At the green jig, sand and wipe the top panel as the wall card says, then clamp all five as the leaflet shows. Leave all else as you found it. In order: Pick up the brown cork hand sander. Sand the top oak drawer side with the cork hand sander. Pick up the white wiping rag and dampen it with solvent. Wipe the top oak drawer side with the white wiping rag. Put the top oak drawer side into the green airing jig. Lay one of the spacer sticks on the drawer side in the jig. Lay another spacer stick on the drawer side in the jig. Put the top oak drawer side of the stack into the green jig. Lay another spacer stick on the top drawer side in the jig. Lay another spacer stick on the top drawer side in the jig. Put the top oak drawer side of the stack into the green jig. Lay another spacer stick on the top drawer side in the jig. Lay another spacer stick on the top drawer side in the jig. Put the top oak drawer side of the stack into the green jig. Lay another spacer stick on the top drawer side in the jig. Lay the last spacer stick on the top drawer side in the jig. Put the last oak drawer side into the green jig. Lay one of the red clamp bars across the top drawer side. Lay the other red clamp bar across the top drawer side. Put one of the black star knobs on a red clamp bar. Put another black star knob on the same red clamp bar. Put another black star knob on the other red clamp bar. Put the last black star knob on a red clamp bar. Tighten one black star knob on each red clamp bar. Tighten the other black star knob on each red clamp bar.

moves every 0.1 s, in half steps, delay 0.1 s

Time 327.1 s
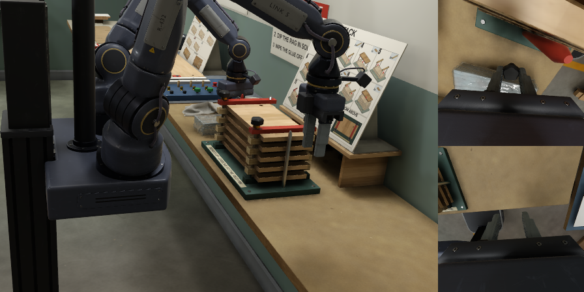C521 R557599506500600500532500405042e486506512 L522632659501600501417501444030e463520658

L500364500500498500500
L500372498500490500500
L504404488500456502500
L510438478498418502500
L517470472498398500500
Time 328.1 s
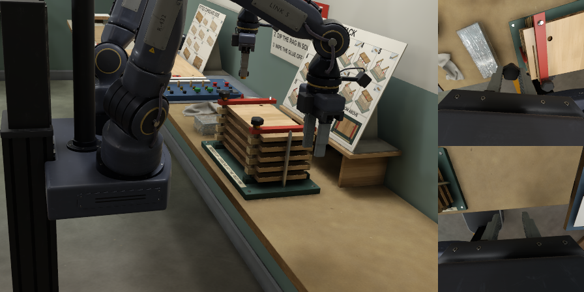C521 R557599506500600500532500405042e486506512 L527596651500600501517501402030e454511647

L515500472500392498500
L515498474500394498500
L515498474498396500500
L515498472498396500500
L515500472500394500500
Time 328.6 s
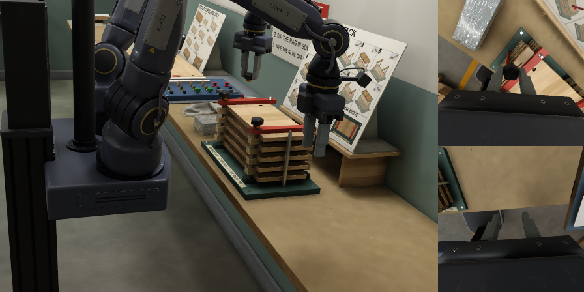C521 R557599506500600500532500405042e486506512 L531596644500600500586500449030e458510641

L515498474500396498500
L513498474500398498500
L510500476500408500500
L508508482500430500500
L504516490500456500500
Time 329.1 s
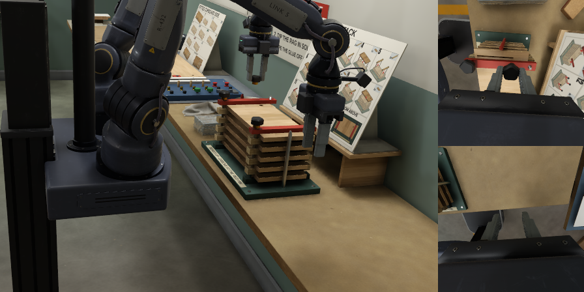C521 R557599506500600500532500405042e486506512 L536596637500600500593500538030e462510634

L500512496500478500500
hold
L498500500
hold
L502502502
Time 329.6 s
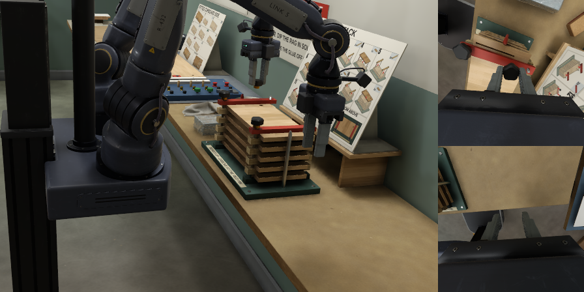C521 R557599506500600500532500405042e486506512 L536598636500600500583500556030e464510631

L528508507
L552516511
L556518513500500498500
L544516511
L522514506
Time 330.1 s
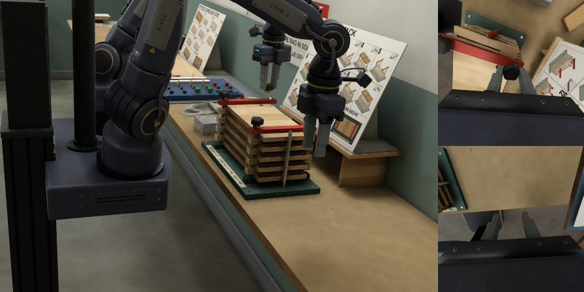C521 R557599506500600500532500405042e486506512 L546602638500600500583500556030e472515631

L506516502
L498516502
L496516502
L498512500
L498504500
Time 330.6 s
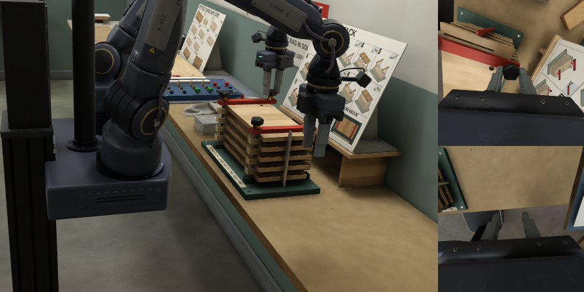C521 R557599506500600501532500405042e486506512 L548606639500600500583500556030e476517631

hold
hold
L498504500500528500500
L498504500500562500500
L498504500500592500500
L498504500502612500500
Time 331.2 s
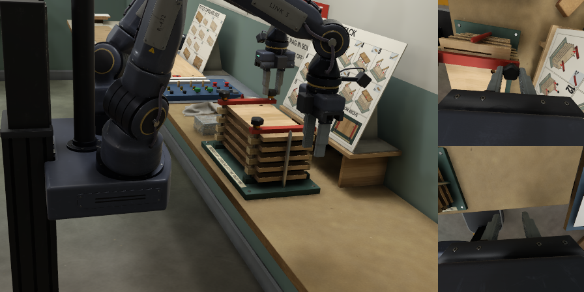C521 R557599506500600501532500405042e486506512 L548606639500600500595500530030e476517632

L498504500502622500500
L498504500500626500500
L498504500500624500500
L498504500500624500500
L498504500500622500500
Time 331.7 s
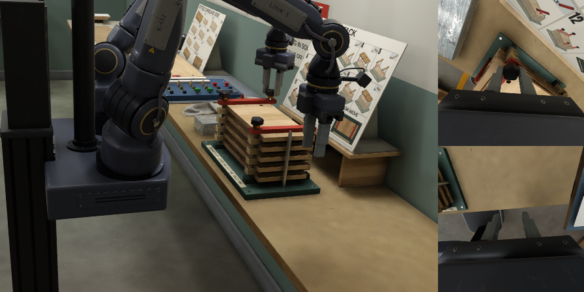C521 R557599506500600501532500405042e486506512 L548606639500600500564500423030e475519641

L500504500500624500500
L500502500502626500500
L500502500502626498500
L500502500502626500500
L500502500502624500500
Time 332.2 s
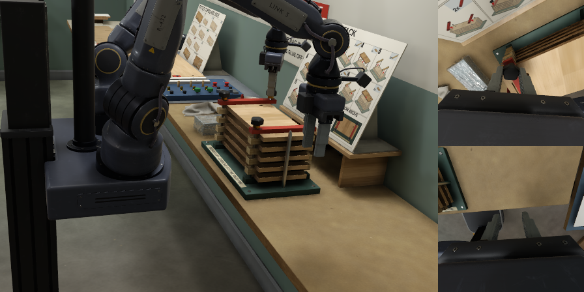C521 R557599506500600500532500405042e486506512 L548606639500600500460500408030e474522648

L500502500500624498500
L500502500500624498500
L500502500500626498500
L498502500500626498500
L498502500502622498500
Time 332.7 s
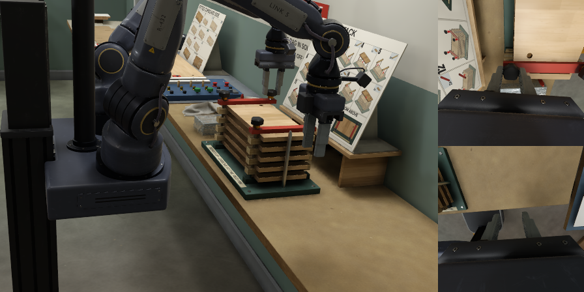C521 R557599506500600501532500405042e486506512 L548606639500600500401500485030e474524654

L498502498502622498500
L498502498500626498500e505522530
L498502498500622500500
L498502500500624500500
L498502500500620500500
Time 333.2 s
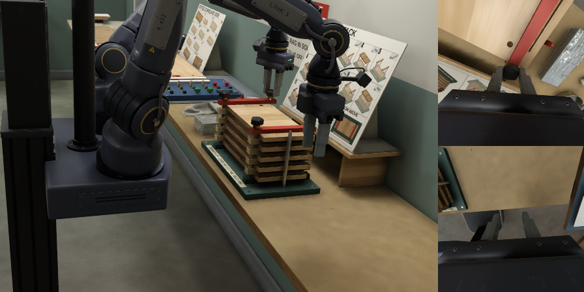C521 R557599506500600500532500405042e486506512 L548606639500600500441500581030e475529660

L498502500500606500500
L498502500500582500512
L498502500500548500500
L498502500500518500500
hold
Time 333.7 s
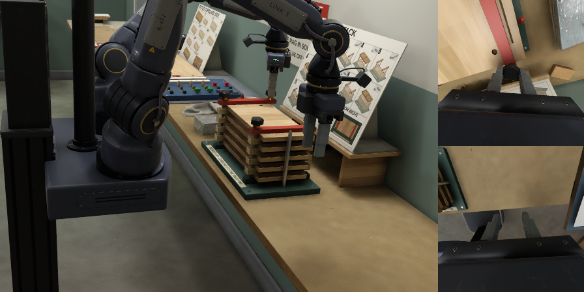C521 R557599506500600500532500405042e486506512 L548606639500600500508500600030e475532664

hold
hold
hold
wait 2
R498498518500480500504 L498498500500474500500
R497496538500458500500 L498498500500442500500
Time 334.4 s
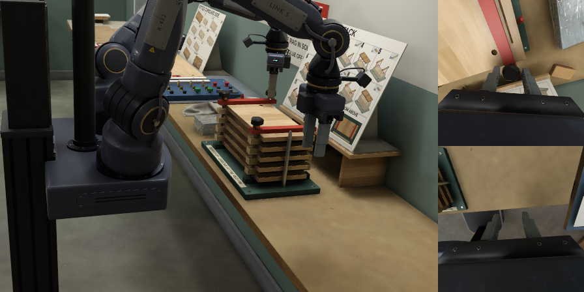C521 R557599507500600501537501407042e486506512 L548606639500600500502500600042e475532664

R497494558500436500500 L498498500500414498500
R497492574500418500500 L498498500500394498500
R496492584500408500500 L498498500500388500500
R496494588500402500500 L498498500500384500500
R490494588500400500500e506500518 L498498500500384500500e500490482
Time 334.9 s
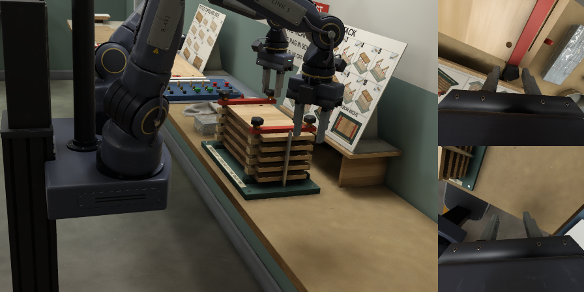C521 R557597526499600500589501455046e486506513 L548606639500600500422500563042e475528659

R484494584502402500500e502500516 L498498500498384500500
R474492581502402500500e498498508 L498498500498384500500
R468494577502400500500e498498504 L498498500500382500500
R461494573500400498500 L498500498500384500500
R455494571500400498500 L498500498500384500500
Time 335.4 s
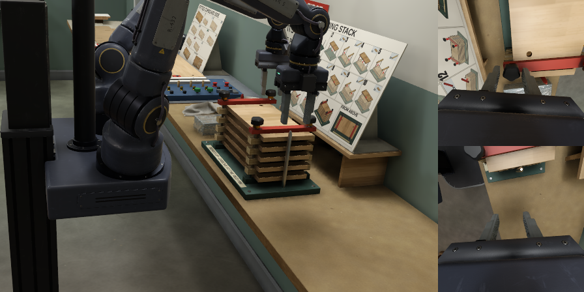C521 R551596545499600500594501534046e486506515 L548606639500600500403500474042e475525655

R447492569502402500500 L498498500500384500500
R443492567502402500500 L498498500500384500500
R445492561500408500500 L498498500500386500500
R447494557500416500500 L498498500500384500500
R457496545500434500500 L498498500500384500500
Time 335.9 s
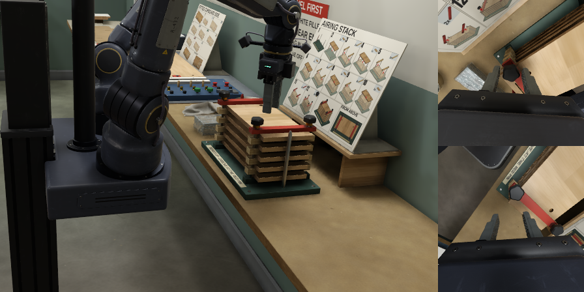C521 R538594562500600500535500594046e484505514 L548606639500600500474500403042e475522648

R471496529502454500500 L498500498500386500500
R484496516502476500500 L498500498500384500500
R494498506500492500500 L498498498500384500500
R498500500 L498498500500384500500
L498498500500384498500
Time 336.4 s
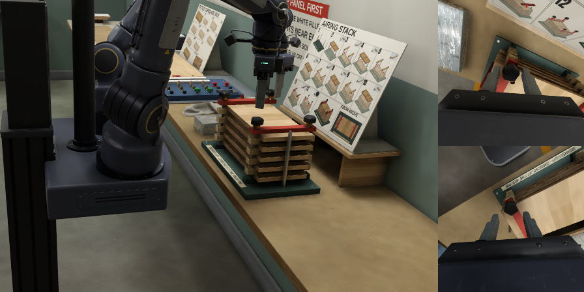C521 R533594568500600500506500600046e484505515 L548606639500600500577500436042e475519640

L498498500500384498500
L498498498498386500500
L498500500498386500500
L498500500500386500500
L498498500500386500500
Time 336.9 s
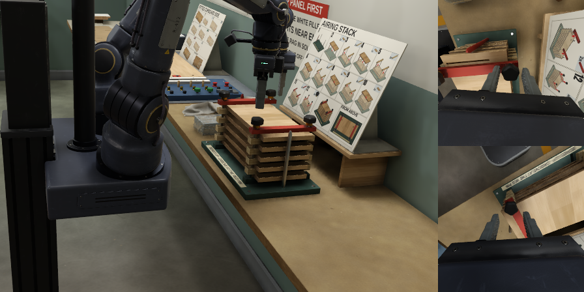C521 R533594568500600500507500600046e484505515 L548606639500600500597500525042e476518634

L498498498500384500500
L498498500500384500500
L498498500500390500500e505500474
L498498500500406500500
L498500500500424500500
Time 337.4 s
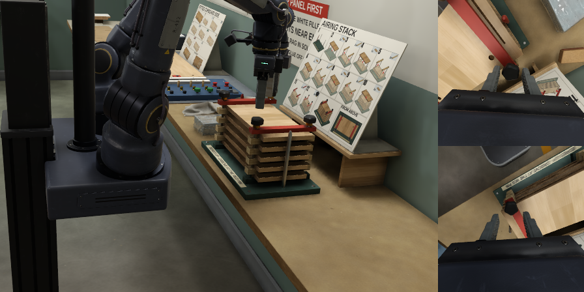C521 R533594568500600500507500600046e484505515 L548606639500600500522500597042e477517624

L498500500500456500500
hold
hold
hold
R496516500
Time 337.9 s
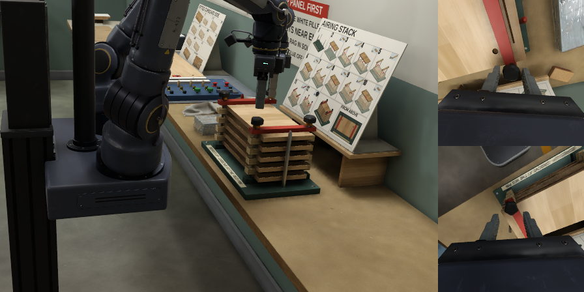C521 R533594568500600500507500600046e484505515 L548606639500600500503500600042e478517623

R496534500
R498540500
R498538500e510502520
R498534500e508502520
R498528502502500500460 L498496500500500500460
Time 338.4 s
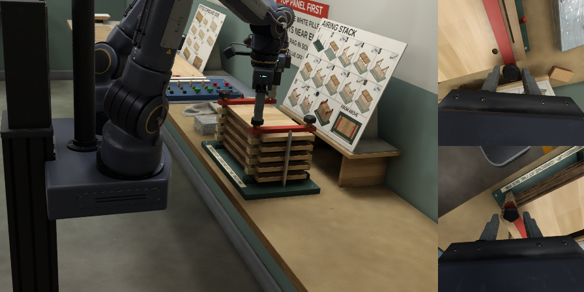C521 R533604568500600500507500600046e486506519 L548607639500600500503500600042e478517623

R498518500500500500460 L498496500500500500460
R496508500500500500460 L498500500500500500460
R498500500500500500464
R498500500502504500500 L496500500500504500469
R498500500500528500500 L498500500502528500500
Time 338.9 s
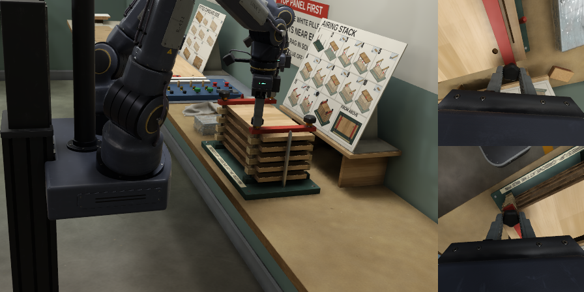C521 R533606568499600500507500600030e487506520 L548606639500600500504500600030e478517623

R498500500500558500500 L498500500502556500500
R498500500500588500500 L498500500500584500500
R498500500500610500500 L498500500500606500500
R498500500500618500500e486496522 L498500500500614498500
R498500502500622500500 L498500500500616498500
